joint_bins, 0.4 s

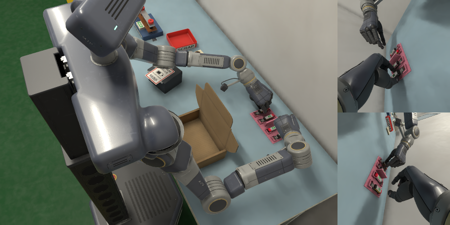R joints 38 38 -34 69 76 -71 -108, 619 -200 76, 62 18 -77, 1 97 24, 10, tips 15 29 125, 15 65 126, 6 43 74, -10 41 66, -21 39 59. L joints 7 51 -51 49 81 -48 -83, 628 -62 22, 38 -22 -90, -2 97 -24, 4, tips 16 -33 124, 16 -60 127, 7 -45 62, -10 -43 56, -22 -42 50. Torso joints 586. Base. Camera -37 -545 1032, 24 52 -82, 91 -42 -1

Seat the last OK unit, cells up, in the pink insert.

128 128 128 129 128 128 128 26 128 128 128 128 128 128 128 128 128 128 128 128 128 128 128 135 131 126 145 119 121 146 27 128 130 128 127 124 128 128 128 130 128 128 129 128 128 129 128 128 128 128
